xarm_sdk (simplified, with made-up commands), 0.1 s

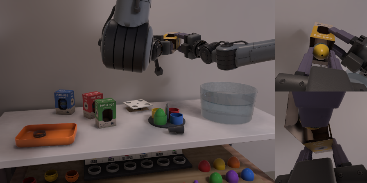R 539 -14 308, 95 27 16, -21 15 97, 48. L 480 66 291, 82 -57 -2, -57 -82 1, 38. Base. Camera -522 402 371, 95 -21 -25, -21 -98 0
right.set_servo_cartesian([538.7, -13.8, 308.3, 80.5, 11.5, 104.1])
right.set_gripper_position(436)
left.set_servo_cartesian([479.9, 65.6, 291.3, 162.3, -89.0, -16.9])
left.set_gripper_position(341)
base.move(0.0, 0.0, 0.0)

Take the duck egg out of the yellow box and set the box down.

right.set_servo_cartesian([533.7, -27.6, 302.1, 80.5, 11.5, 104.0])
right.set_gripper_position(397)
left.set_servo_cartesian([470.0, 72.7, 297.2, 177.6, -81.7, -32.2])
left.set_gripper_position(320)
